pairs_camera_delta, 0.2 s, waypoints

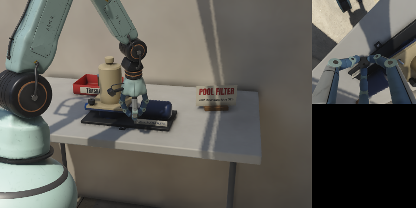R -77 36 1371, -1 87 49, -10 -48 87, 22, tips 0 -19 145, 16 9 146, -17 9 146. Base. Camera 1389, -1 -93 -38

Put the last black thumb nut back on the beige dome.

position x=-10 y=-17 z=+9 rotation rx=-0.2 ry=-8.4 rz=-3.3 grip=-15 thumb thumb_x=+0 thumb_y=+13 thumb_z=-7 index index_x=-19 index_y=-10 index_z=-10 middle middle_x=+20 middle_y=-11 middle_z=-12 | base forward=+0 left=+0 turn_left=+0.0
